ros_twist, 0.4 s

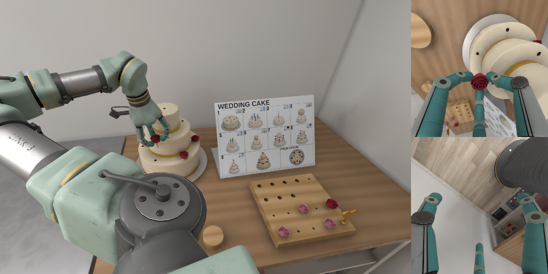R 385 -351 358, 0 0 -100, 0 100 0, 142, tips 0 -82 147, 71 41 147, -71 41 147. L 70 622 219, 14 12 -98, -22 97 8, 28, tips 0 22 146, 19 -11 146, -18 -11 146. Base. Head 70 37. Camera 51 82 611, 27 75 -60, 94 -34 0

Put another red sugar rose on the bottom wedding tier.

right_twist: {linear: {x: 0.000, y: 0.001, z: 0.000}, angular: {x: 0.00, y: 0.00, z: 0.00}}
right_gripper: {position: 0.142}
right_thumb: {thumb_x: 0.000, thumb_y: 0.000, thumb_z: 0.000}
right_index: {index_x: 0.000, index_y: 0.000, index_z: 0.000}
right_middle: {middle_x: 0.000, middle_y: 0.000, middle_z: 0.000}
left_twist: {linear: {x: -0.031, y: 0.027, z: -0.113}, angular: {x: -0.01, y: 0.02, z: 0.21}}
left_gripper: {position: 0.013}
left_thumb: {thumb_x: 0.000, thumb_y: 0.000, thumb_z: 0.000}
left_index: {index_x: 0.000, index_y: 0.000, index_z: 0.000}
left_middle: {middle_x: 0.000, middle_y: 0.000, middle_z: 0.000}
cmd_vel: {linear: {x: 0.000, y: 0.000}, angular: {z: 0.000}}
head: {pan: 0.00, tilt: 0.00}
